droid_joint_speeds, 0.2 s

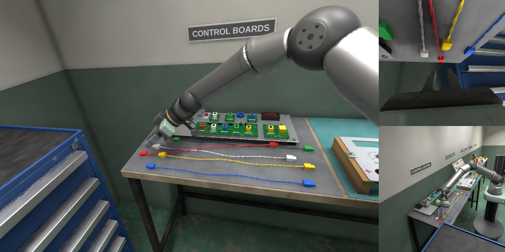R joints 48 53 18 74 49 33 -94, 706 -350 61, 74 18 -65, -25 97 -2, 28. Torso joints 431. Base. Camera 384 162 438, 27 -83 -49, -96 -25 -10

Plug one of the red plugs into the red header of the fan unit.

[-0.03, 0.14, 0.02, -0.09, 0.00, -0.05, -0.04, 0.74, 0.000, 0.000, 0.000, 0.00]
